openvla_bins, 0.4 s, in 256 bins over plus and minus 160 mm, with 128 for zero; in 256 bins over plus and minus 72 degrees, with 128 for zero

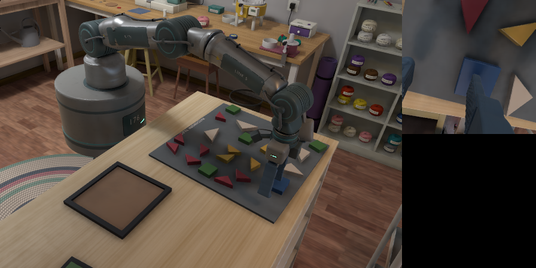R 207 118 950, -1 77 64, 54 -53 65, 69. Base. Camera 676, 6 -82 -57

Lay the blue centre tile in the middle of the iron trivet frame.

145 115 152 128 128 128 195 128 128 128
